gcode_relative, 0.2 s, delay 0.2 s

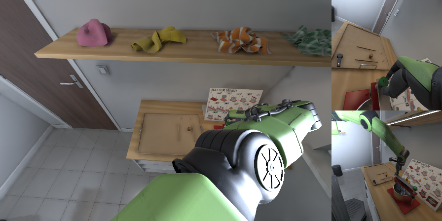R 122 -661 194, 0 1 -100, 98 21 0, 11, tips 13 29 124, 15 65 125, 6 45 69, -10 41 61. Base. Head -41 53. Camera 107 -51 875, 46 -40 -80, -65 -76 0

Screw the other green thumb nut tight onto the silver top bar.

G91 G1 X0.0 Y0.0 Z0.0 A0.0 B0.0 C0.0 S16.1
M100 (thumb) -11.5 1.8 0.1
M100 (index) 11.5 -2.0 0.1
